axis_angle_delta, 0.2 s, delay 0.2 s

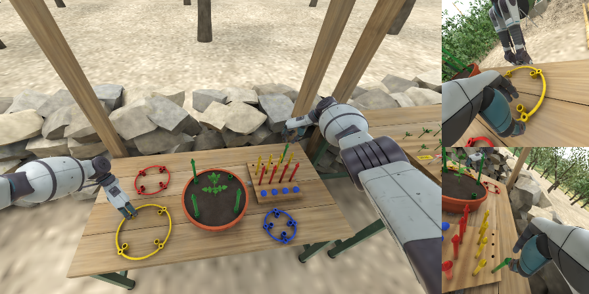R 874 -338 223, -1 0 -100, 34 94 0, 8, tips 21 38 153, 24 78 155, 8 54 93. L 501 484 66, 0 0 -100, 57 82 0, 61, tips 22 -18 153, 34 -98 154, 9 -99 154. Head 3 46. Camera 136 4 909, 70 4 -72, 5 -100 0

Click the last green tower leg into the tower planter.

right position: 0.0 0.0 -0.4; rotation: 0.00 0.00 -1.00 4.5; gripper: 0.8; thumb: 0.0 0.0 0.0; index: -0.1 0.0 0.0; middle: 0.0 0.0 -0.1
left position: 0.0 0.0 0.0; gripper: 6.1; thumb: 0.0 0.1 0.0; index: 0.0 0.0 0.0; middle: 0.0 0.0 0.0
